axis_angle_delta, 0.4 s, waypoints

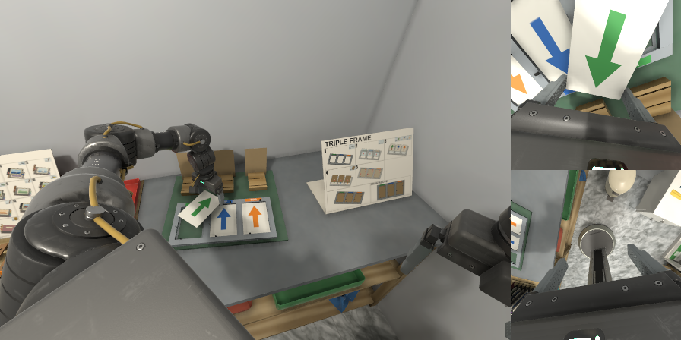R 380 -73 409, 0 0 -100, 0 -100 0, 110. L 437 590 65, 4 2 -100, -18 98 1, 99. Head 42 41. Camera 113 57 732, 56 50 -66, 67 -74 0

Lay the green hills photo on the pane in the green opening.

right position: 0.0 0.0 0.0; rotation: -0.16 -0.29 0.94 0.1
left position: -5.5 3.2 -0.5; rotation: -0.04 -0.04 1.00 35.1; gripper: 9.4
